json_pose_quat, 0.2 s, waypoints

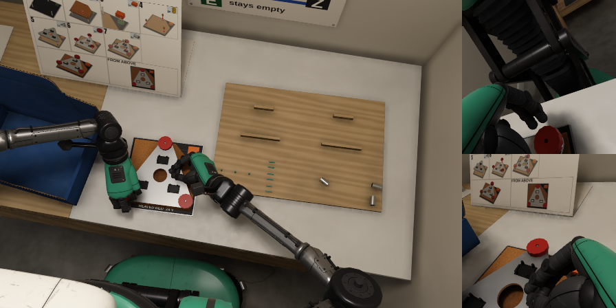R 406 -55 49, -10 74 -66, 99 15 1, 0, tips 15 40 124, 23 50 125, 6 48 122, -10 41 60, -22 41 55. L 336 67 57, 0 1 -100, 97 26 0, 42, tips 15 -19 125, 24 -75 126, 6 -75 125, -10 -41 64, -22 -40 58. Base. Camera 124 -239 1146, 30 4 -95, 12 -99 0
{"right": {"position": [0.406, -0.055, 0.049], "rotation": [0.308, -0.591, -0.694, -0.273], "gripper": 0.000, "thumb": [0.015, 0.040, 0.124], "index": [0.023, 0.050, 0.125], "middle": [0.006, 0.048, 0.122], "ring": [-0.010, 0.041, 0.060], "little": [-0.022, 0.041, 0.055]}, "left": {"position": [0.336, 0.067, 0.057], "rotation": [0.003, -0.609, -0.793, -0.003], "gripper": 0.042, "thumb": [0.015, -0.019, 0.125], "index": [0.024, -0.075, 0.126], "middle": [0.006, -0.075, 0.125], "ring": [-0.010, -0.041, 0.064], "little": [-0.022, -0.040, 0.058]}, "base": [0.000, 0.000, 0.000]}

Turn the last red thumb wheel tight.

{"right": {"position": [0.403, -0.057, 0.036], "rotation": [0.308, -0.595, -0.693, -0.265], "thumb": [0.015, 0.044, 0.123], "index": [0.024, 0.049, 0.125], "middle": [0.006, 0.050, 0.124], "ring": [-0.011, 0.041, 0.060], "little": [-0.021, 0.041, 0.055]}, "left": {"position": [0.337, 0.068, 0.060], "rotation": [0.003, -0.395, -0.918, -0.003], "index": [0.024, -0.076, 0.126], "middle": [0.006, -0.076, 0.126], "ring": [-0.010, -0.041, 0.066], "little": [-0.021, -0.039, 0.060]}}
